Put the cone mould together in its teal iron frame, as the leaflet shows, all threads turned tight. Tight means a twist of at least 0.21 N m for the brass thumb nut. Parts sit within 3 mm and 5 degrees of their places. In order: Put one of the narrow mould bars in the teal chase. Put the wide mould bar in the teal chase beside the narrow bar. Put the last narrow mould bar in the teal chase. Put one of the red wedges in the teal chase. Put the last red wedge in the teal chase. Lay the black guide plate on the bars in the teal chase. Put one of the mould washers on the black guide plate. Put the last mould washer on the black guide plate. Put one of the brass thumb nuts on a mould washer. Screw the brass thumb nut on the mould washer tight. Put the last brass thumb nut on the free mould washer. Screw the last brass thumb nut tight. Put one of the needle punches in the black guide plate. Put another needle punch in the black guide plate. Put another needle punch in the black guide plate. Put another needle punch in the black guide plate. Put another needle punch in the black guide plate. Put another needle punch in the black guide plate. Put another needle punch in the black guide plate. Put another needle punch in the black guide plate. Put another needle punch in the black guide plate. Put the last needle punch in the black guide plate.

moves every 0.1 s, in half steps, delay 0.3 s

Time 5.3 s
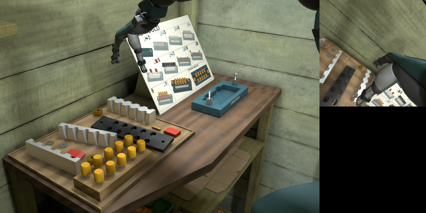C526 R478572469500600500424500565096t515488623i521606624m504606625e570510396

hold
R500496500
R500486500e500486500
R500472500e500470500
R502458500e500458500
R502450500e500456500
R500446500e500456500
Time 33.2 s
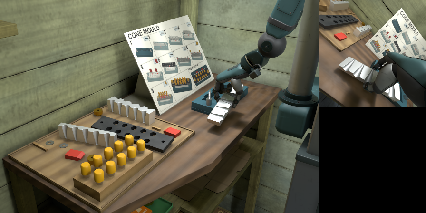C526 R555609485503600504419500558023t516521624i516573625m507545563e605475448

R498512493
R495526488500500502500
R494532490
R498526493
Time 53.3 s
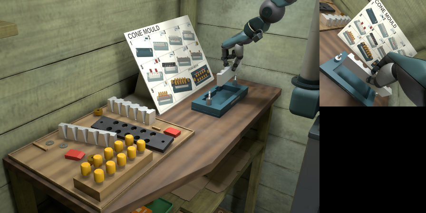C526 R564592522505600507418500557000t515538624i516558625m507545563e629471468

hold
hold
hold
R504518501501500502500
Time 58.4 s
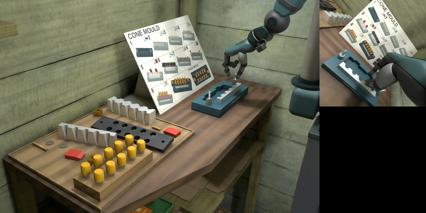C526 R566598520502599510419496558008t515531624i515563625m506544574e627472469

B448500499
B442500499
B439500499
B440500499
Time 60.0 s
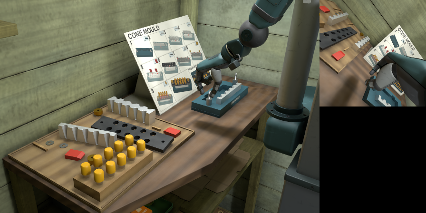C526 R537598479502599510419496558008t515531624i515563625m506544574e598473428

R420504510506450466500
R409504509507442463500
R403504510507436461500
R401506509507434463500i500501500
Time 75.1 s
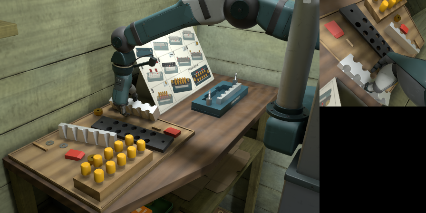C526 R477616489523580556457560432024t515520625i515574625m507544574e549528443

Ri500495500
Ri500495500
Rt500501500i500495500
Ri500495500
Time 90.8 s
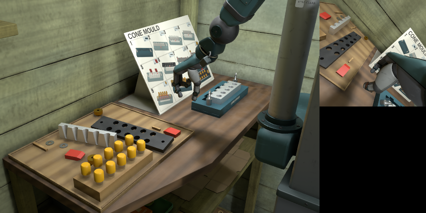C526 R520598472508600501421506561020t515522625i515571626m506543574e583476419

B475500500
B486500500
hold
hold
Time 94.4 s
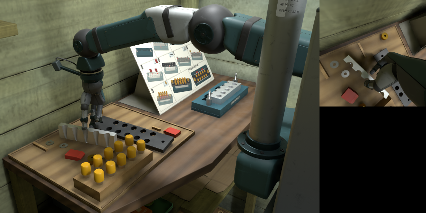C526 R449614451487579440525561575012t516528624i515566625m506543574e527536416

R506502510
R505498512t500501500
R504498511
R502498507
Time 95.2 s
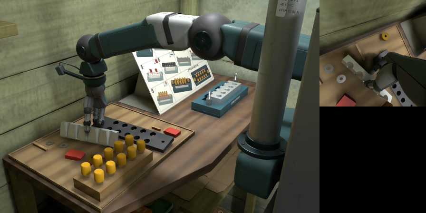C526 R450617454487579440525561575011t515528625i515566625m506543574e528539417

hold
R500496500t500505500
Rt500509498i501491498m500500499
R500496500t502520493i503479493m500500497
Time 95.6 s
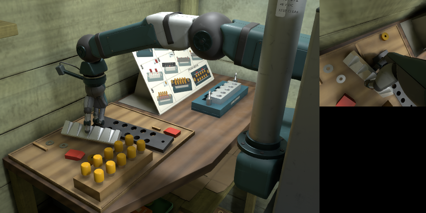C526 R450617454487579440525561575012t515528625i515567626m506543574e528539417

R502496500t503528487i505469486
R501494502i504475488m500500497
Rt502516494i503482493m500500497
R500492502t501508497i501488496m500500497
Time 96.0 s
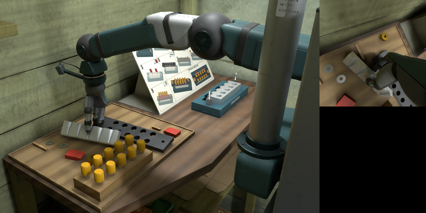C526 R450617454487579440525561575000t515537623i516560624m506543573e528539417

Rt500505498i499491497m500500497
R502496500m500500497
Rt501508498m500500497
R502496500t502511497i502488496m500500497
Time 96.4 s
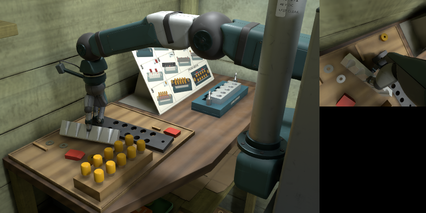C526 R450616455487579440525561575000t516539622i518559624m507544569e528539417

Rt501512496i502487496m500500497
Rt502513495i503485495
Rm500501498
hold
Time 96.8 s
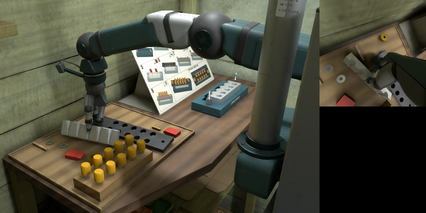C526 R450616455487579440525561575000t516538623i516559624m507544566e528539417

Rm500501499
Rt501512496
R500494500
R500490500
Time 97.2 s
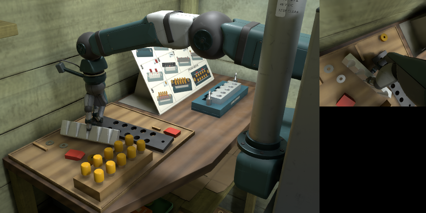C526 R450616455487579440525561575000t516539623i517559625m507544563e528539417

R500488500
R502488500
hold
R502494500
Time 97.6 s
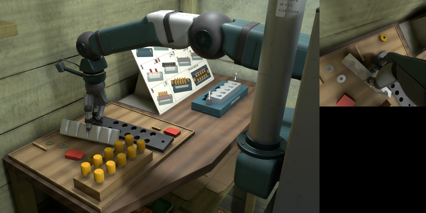C526 R450615455487579440525561575000t516538623i517559625m507545563e528539417

hold
hold
R500480500
R502464500
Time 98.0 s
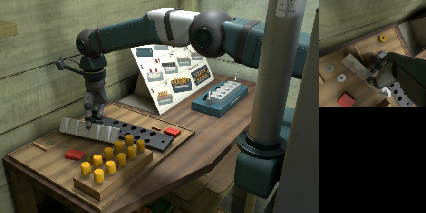C526 R450614455487579440525561575000t516538623i517559625m507545563e528538417

R504452499500498502500
R510450500501494502500
R531452501504478507500
R557456503507462514500
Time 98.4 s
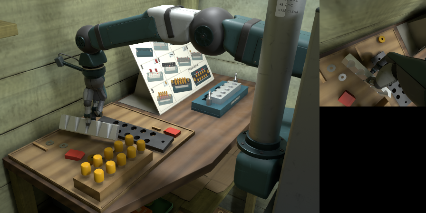C526 R450610455487579440525561575000t516538623i517559625m507545563e528536417

R580464501512448517500
R591474499518438519500
R595480500521434515500
R597480500524436512500
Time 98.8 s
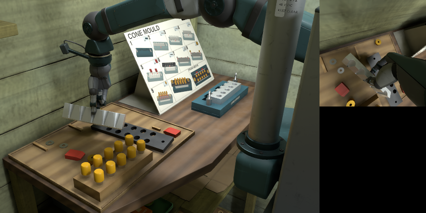C526 R457601455492580441510560579000t516538623i517559625m507545563e534518416

R597480498526436510500t503512496i501486495
R596480496531436509500
R591482497532440505500
R587484496533444502500
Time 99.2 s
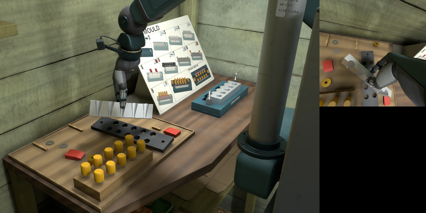C526 R476597456506588453466546582000t515538623i517559625m507545563e548495411

R570488498527456500500t501513495
R550490498519470498500
R525494500509484498500
hold
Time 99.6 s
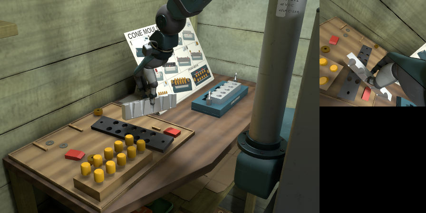C526 R496594456517597480430526567000t517538623i516558625m507545563e563481405

R502498500500500500500
hold
R500496500
hold
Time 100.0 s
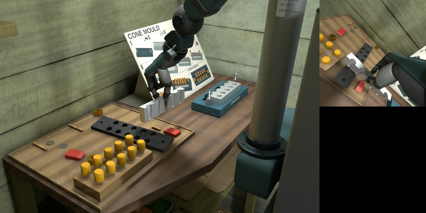C526 R503593456519598492421520558000t516538623i516558625m507545563e567478402

hold
B503500500
B511500500
B522500500
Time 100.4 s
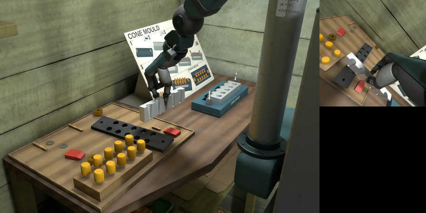C526 R503593457519598492422520559000t516538623i516558625m507545563e567478402

B534500500
B546500501
B555500501
B561500501
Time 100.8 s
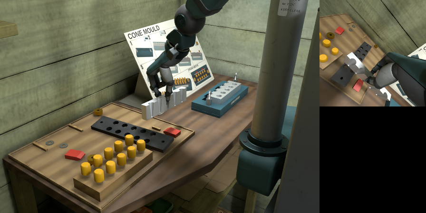C526 R505593460519598492422520559000t516538623i516558625m507545563e570478406

B565500501
B567500501
B567500501
B564500501
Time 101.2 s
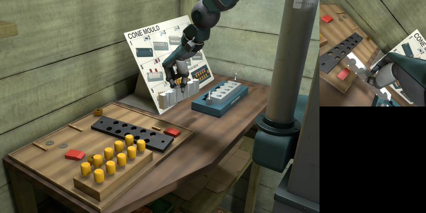C526 R518593478519598492422520559000t516538623i516558625m507545563e582478424

B559500501
B552500501
B542500500
B531500500
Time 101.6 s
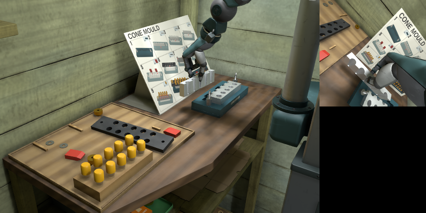C526 R533593501519598492421520558000t516538623i516558625m507545563e598478446

Rt500514495i503486495 B519500500
B508500500
hold
hold
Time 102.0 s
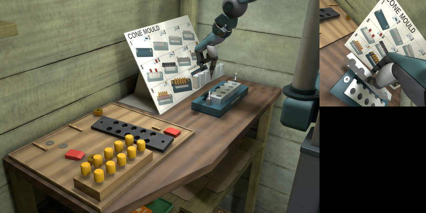C526 R544593516519598492421520558000t516538623i516558625m507545563e608478461

hold
hold
hold
R502498500
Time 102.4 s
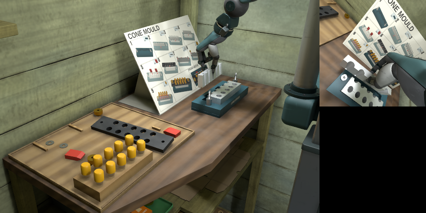C526 R545593517519598492421520558000t515539623i518559625m507545563e610478463

R511498513502500499500
R520496527504498499500
R529496542509496498500
R535496550511496498500
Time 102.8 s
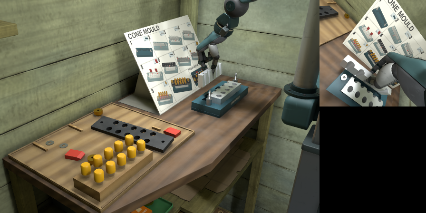C526 R545593517519598492421520558000t515539623i518559625m507545563e610478463

R531498542509498498500t503513495i501485494
R524498530
R512496517502500499500
R506496508
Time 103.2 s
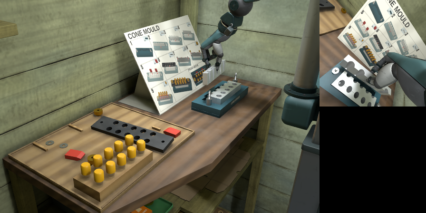C526 R550593525520598497420518558000t515539623i518559625m507545563e612478465

hold
hold
R502518500503498503500
R502538500507498504500
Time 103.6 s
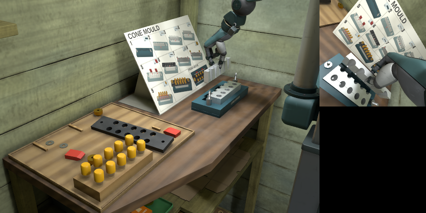C526 R553593530521598499420518558000t516539623i516559625m507545563e612478467

R504552501505498503500
R502554500503500503500
R502546499
R505534497502500500500
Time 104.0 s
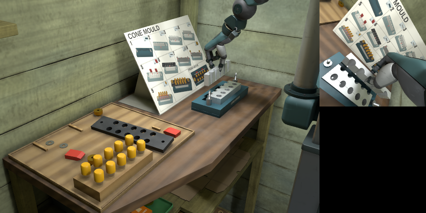C526 R553597530520598502419515557000t516539623i516559625m507545563e611479468

R505526497
R503522497
R499518494
R498512491500500500500
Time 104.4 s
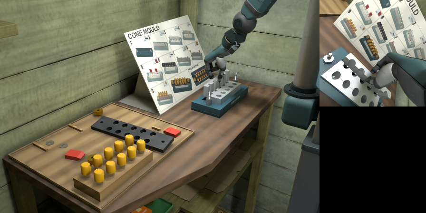C526 R554607530518598504419513557000t516539623i516559625m507545563e608483472

R499512494
R501516496
R502520499
R502520499
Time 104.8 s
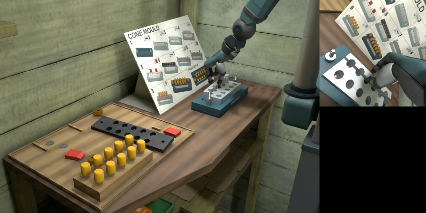C526 R554611529518598504419513557000t516539623i516559625m507545563e606485474

R502512499
hold
hold
R502502499t501510497i501489496
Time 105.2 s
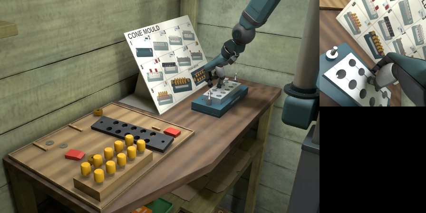C526 R554615529518598504419512557000t516539623i516559625m507545563e604487476

Rt500503499i500496499
Rt500499500i500501500
Rt500498500i500502500
hold
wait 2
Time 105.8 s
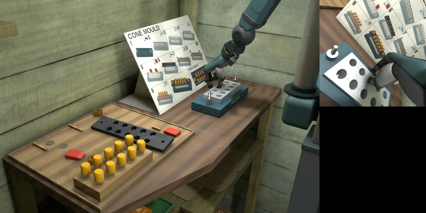C526 R554615529518598504419512557000t515538623i516560625m507545563e604487476

R502492499
R502480499
R500468498t501498500i501499500
R500462498
R500456500
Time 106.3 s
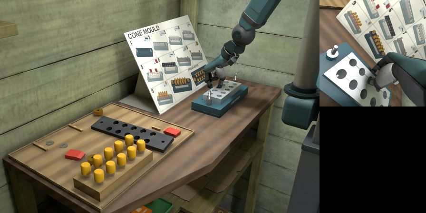C526 R554615529518598504419513557000t515538623i516561625m507545563e604487476

R500452500t500498501i500499500m500499504
R500454500t499497501i499500500m500498507
R500462500t499497501i499501500m500499508
R500472500
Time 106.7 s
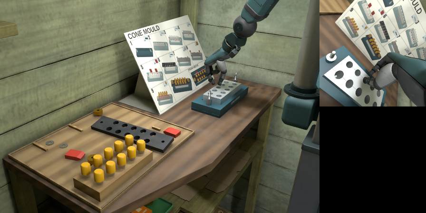C526 R554607529518598504419513557002t516536623i517561625m507545563e607483472

R500480500m499501504
Rt500499500
R500496500m500500502
Rm500500502
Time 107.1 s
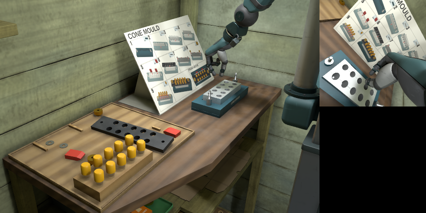C526 R554599529518598504419513557004t515533624i516561625m507543571e611480469

hold
hold
B495500500
B487500500
B477500500
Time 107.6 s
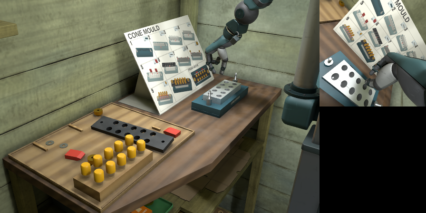C526 R554598529518598504419513557005t515532624i516562625m506544574e611479468

B468500500
B459500499
B451500499
B444500499
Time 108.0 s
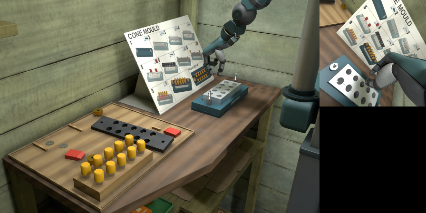C526 R550598524518598504419513557005t515532624i516562625m506544574e608479464

B438500499
B434500499
B431500499
B429500499
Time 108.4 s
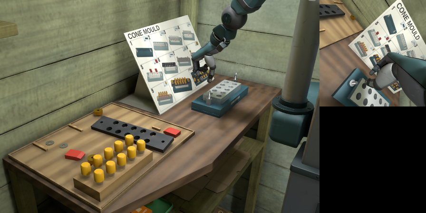C526 R538598506518598504419513557005t515532624i516562625m506544574e597479448

B428500499
B429500499
B431500499
B435500499
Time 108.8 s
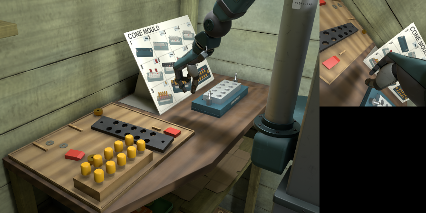C526 R521598482518598504419513558005t515532624i516562625m506544574e581479424

B440500499
B447500499
B454500500
B461500500
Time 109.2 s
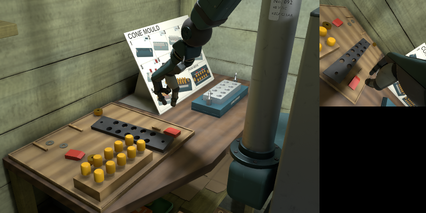C526 R505598459518598504419513558005t515532624i516562625m506544574e564479401

B470500500
B480500500
B490500500
hold
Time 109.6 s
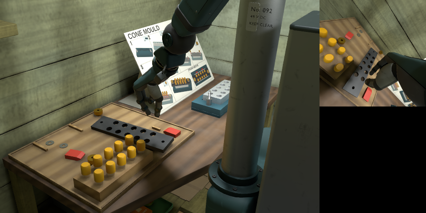C526 R495598444518598504420513558005t515532624i516562625m506544574e553479384

hold
hold
hold
R480504497496500499500t500491500i499508500
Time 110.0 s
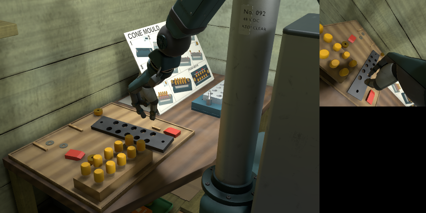C526 R493598441518598504420513558005t515532624i516562625m506544574e550479380

R458508496494498499500t500487500i499513500
R433512494490498498500
R416516492488498497500
R404518489486500497500
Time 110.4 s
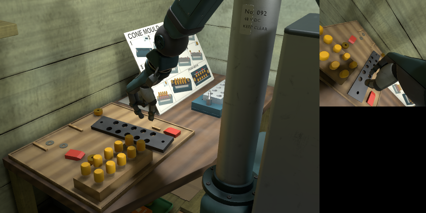C526 R490599441519598502419514558011t515528624i515565625m506544574e549480380

R400518488485500494500
R400518488487500495500
R400518488487502495500
R404518487489502495500
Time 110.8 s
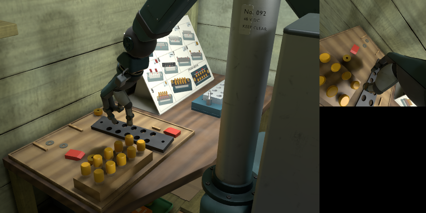C526 R472602439522597493420522555025t515520624i515574625m506544574e539487384

R413516487489502495500
R434512491493502496500
R456508494495502497500
R476504496
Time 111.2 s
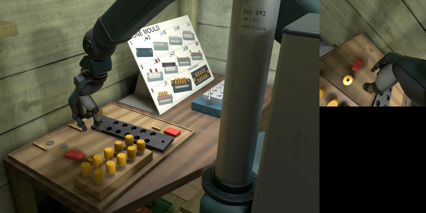C526 R452606436526595484421531554025t515519624i515575625m506544574e526500387

hold
hold
hold
hold
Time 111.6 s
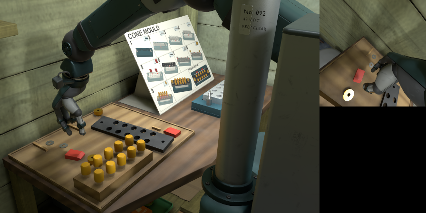C526 R444607435529594480423535553025t515519624i515575625m506544574e519509388

R502520499
R504542499
R504552499
R500546498
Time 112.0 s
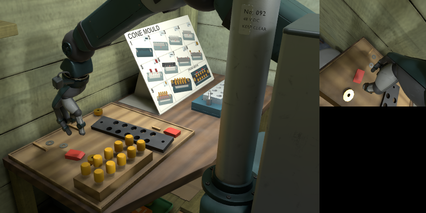C526 R444607435528594481423534553025t515519624i515575625m506544574e519509388

R496530491
R492516482501498502500
R490504475501496502500
R489500471500494500500
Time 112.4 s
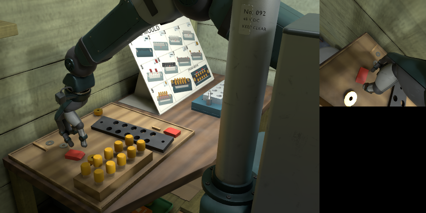C526 R445617435529594480423535553025t515519624i515575625m506544574e517513389

R491498469500494500500
R495500468500494500500i500499500
R497498468500496500500
R502500467500496500500
